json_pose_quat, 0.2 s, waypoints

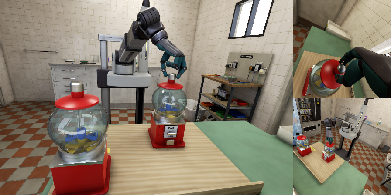R 679 187 311, 0 0 -100, 50 87 0, 36, tips 15 22 122, 24 73 123, 7 74 123, -8 31 77, -18 32 68. Base. Camera 1234 -17 401, -93 17 -32, 16 98 6
{"arm": {"position": [0.679, 0.187, 0.311], "rotation": [0.000, -0.260, -0.966, 0.001], "gripper": 0.036, "thumb": [0.015, 0.022, 0.122], "index": [0.024, 0.073, 0.123], "middle": [0.007, 0.074, 0.123], "ring": [-0.008, 0.031, 0.077], "little": [-0.018, 0.032, 0.068]}, "base": [0.000, 0.000, 0.000]}

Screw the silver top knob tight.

{"arm": {"position": [0.680, 0.186, 0.311], "rotation": [0.006, -0.149, -0.989, 0.001], "thumb": [0.014, 0.022, 0.122], "index": [0.023, 0.074, 0.123], "little": [-0.018, 0.033, 0.070]}}
